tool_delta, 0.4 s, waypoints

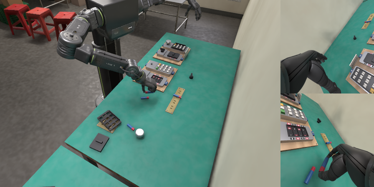R 54 691 692, 0 100 0, 100 0 6, 28, tips 13 12 104, 12 68 105, 5 38 53, -9 36 47, -18 35 43. L 370 499 1252, 0 100 0, -69 0 73, 81, tips 13 10 103, 18 -89 104, 3 -90 105, -11 -90 102, -24 -88 86. Base. Camera 763, 0 72 70, 100 0 0

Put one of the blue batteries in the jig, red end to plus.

R565540495500500442485t500510499i501490499m500500500r500500500l500500500 L500500500 B500500500
